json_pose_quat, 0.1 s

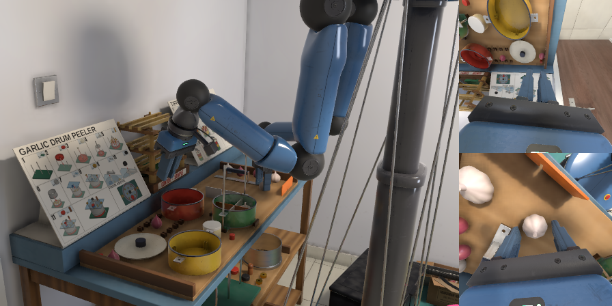R 407 -344 819, -1 1 -100, -71 71 1, 64. L 409 367 1095, 39 -8 -92, 20 98 0, 14. Base. Camera -168 1253 1480, 40 -87 -30, -91 -42 3
{"right": {"position": [0.407, -0.344, 0.819], "rotation": [0.002, 0.383, -0.924, -0.005], "gripper": 0.064}, "left": {"position": [0.409, 0.367, 1.095], "rotation": [0.202, 0.100, 0.974, -0.019], "gripper": 0.014}, "base": [0.000, 0.000, 0.000]}

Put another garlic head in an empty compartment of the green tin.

{"right": {"position": [0.407, -0.344, 0.818], "gripper": 0.024}, "left": {"position": [0.409, 0.366, 1.095]}}
